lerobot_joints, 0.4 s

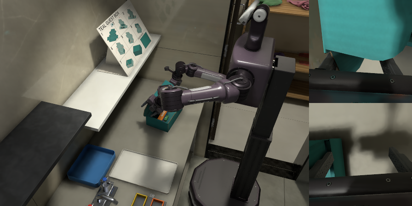R joints 2 2 -4 101 -15 -86 24, 511 -187 91, 30 1 -96, -8 -100 -3, 110. L joints 94 39 -125 107 -31 -36 48, 554 123 155, 62 -13 -78, -77 9 -63, 71. Torso joints 828. Base. Camera 52 1225 1276, 29 -69 -66, -93 -37 -2
{"right_j1.pos": 2.0, "right_j2.pos": 1.7, "right_j3.pos": -3.5, "right_j4.pos": 101.1, "right_j5.pos": -15.5, "right_j6.pos": -85.8, "right_j7.pos": 24.3, "right_grip.pos": 100, "left_j1.pos": 94.4, "left_j2.pos": 38.8, "left_j3.pos": -125.2, "left_j4.pos": 107.1, "left_j5.pos": -30.8, "left_j6.pos": -35.7, "left_j7.pos": 47.8, "left_grip.pos": 65, "t1.pos": 828.2, "forward.pos": 0.0, "left.pos": 0.0, "turn_left.pos": 0.0}

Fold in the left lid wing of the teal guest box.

{"right_j1.pos": 3.1, "right_j2.pos": 5.6, "right_j3.pos": -8.2, "right_j4.pos": 98.5, "right_j5.pos": -13.7, "right_j6.pos": -85.3, "right_j7.pos": 27.3, "right_grip.pos": 100, "left_j1.pos": 94.9, "left_j2.pos": 51.3, "left_j3.pos": -122.3, "left_j4.pos": 100.7, "left_j5.pos": -26.1, "left_j6.pos": -8.4, "left_j7.pos": 25.8, "left_grip.pos": 58, "t1.pos": 827.6, "forward.pos": 0.0, "left.pos": 0.1, "turn_left.pos": 0.0}
